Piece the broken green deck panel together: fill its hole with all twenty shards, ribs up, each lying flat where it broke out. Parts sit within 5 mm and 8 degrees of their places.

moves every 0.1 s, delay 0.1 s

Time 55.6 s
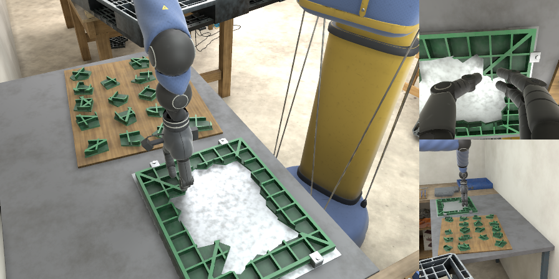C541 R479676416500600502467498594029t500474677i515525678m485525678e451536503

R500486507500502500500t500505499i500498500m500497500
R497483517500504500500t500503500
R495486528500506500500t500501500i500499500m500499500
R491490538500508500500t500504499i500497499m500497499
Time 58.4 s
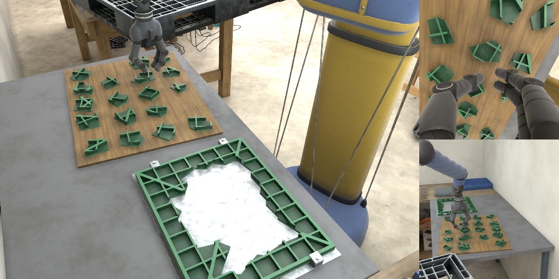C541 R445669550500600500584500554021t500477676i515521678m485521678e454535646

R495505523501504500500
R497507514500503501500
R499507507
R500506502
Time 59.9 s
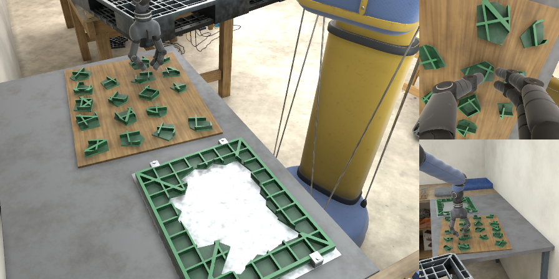C541 R442675561500600500587501549021t500477676i515521678m485521678e460537654

hold
R501502500500501500500
R500506500501501499500
R500509500
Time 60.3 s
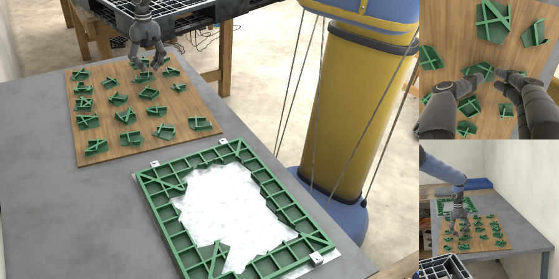C541 R442676561500600500588500548021t500477676i515521678m485521678e459537654

R501510500
R502509500
R502506500
R502503500
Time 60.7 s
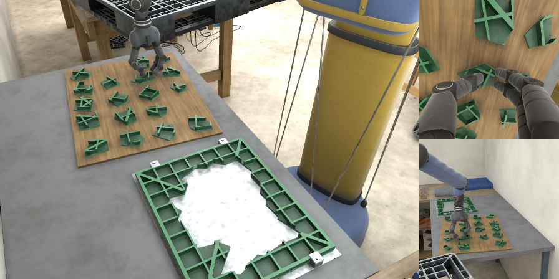C541 R442681561501600501588499548021t500477676i515521678m485521678e457538651

R501501500
R501500500
hold
hold
Rt500504500i500495500m500495500
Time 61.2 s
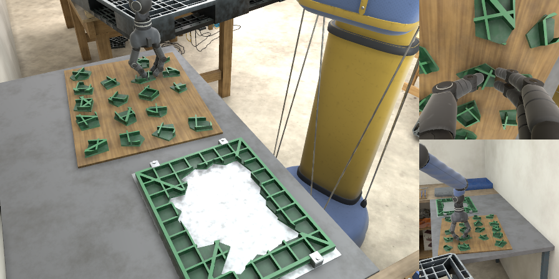C541 R442682561500600501588499548021t500477676i515521678m485521678e457538651

R501499501
Ri500495500m500495500
Rt500504501i500495500m500495500
Rt500504501i500495500m500495500
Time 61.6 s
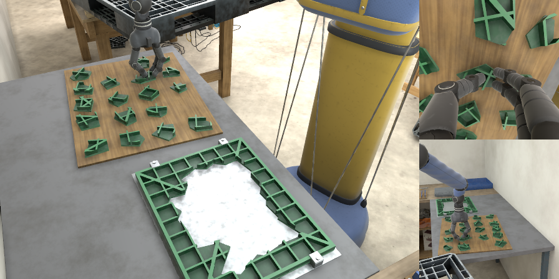C541 R442682561500600501588499548014t500481676i515517678m485517678e457538651

Ri500499500m500499500
Rt500506499m500500499
Rt500503499i500496499m500498499
Rt500505498i500493498m500495499
Rt500507497i500489496m500492498
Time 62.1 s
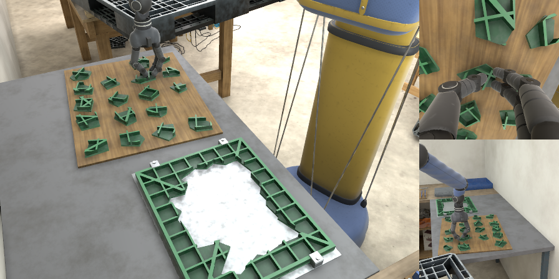C541 R441682561500600501588499548008t500485677i515517679m485515678e457538651

hold
Rt500508497i500489496m500495498
R502498500
R502497500
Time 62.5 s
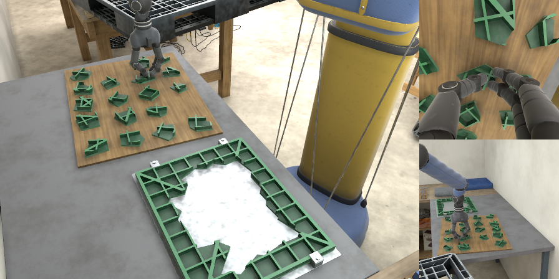C541 R442682562500600501588499548003t500486676i515516679m485507676e457538651

R501494500
R501490500
R502487500
R502486499
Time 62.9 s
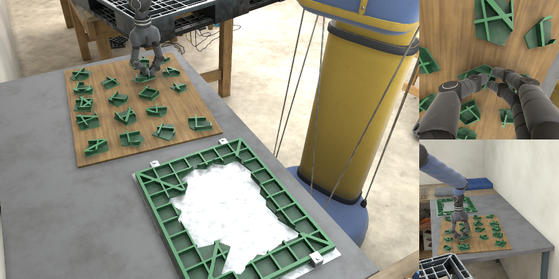C541 R442680562501600501588499548003t500486676i515516679m485507676e458538652

R501486499
R501487500
R501490500
hold
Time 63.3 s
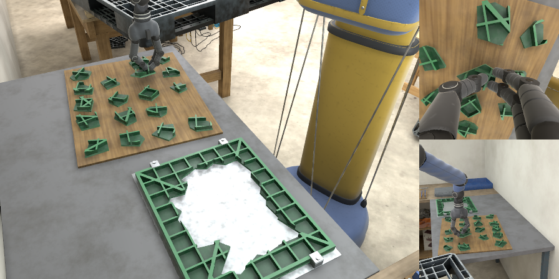C541 R442674562500600501588499548003t500486676i515516679m485507676e459537654

hold
hold
R503492497
R506487491
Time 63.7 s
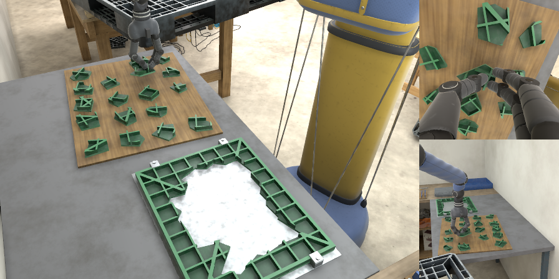C541 R442673561501600501588499548003t500486676i515516679m485507676e459537654

R510487480
R514490469500499500500
R517494460
R519497454500499500500
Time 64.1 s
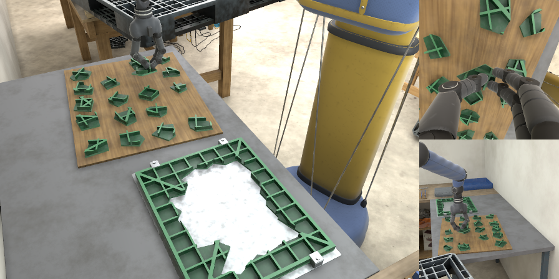C541 R445669553500600500587499548003t500486676i515516679m485507676e455536648

R521498450500498500500e475500453
R522498451500498500500e476497450
R522498449500498500500
R522498450500498500500
